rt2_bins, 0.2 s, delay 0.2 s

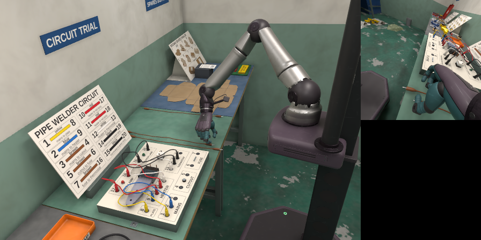R 413 72 825, -28 0 -96, -4 100 1, 23, tips 16 18 108, 17 68 108, 6 43 74, -10 40 66, -22 39 60. Base. Camera -59 1083 1591, 46 -73 -50, -86 -50 -7

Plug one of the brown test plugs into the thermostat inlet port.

0 128 129 127 128 128 132 230 128 129 127 130 122 125 128 128 126 128 128 127 129 128 126 128 128 128
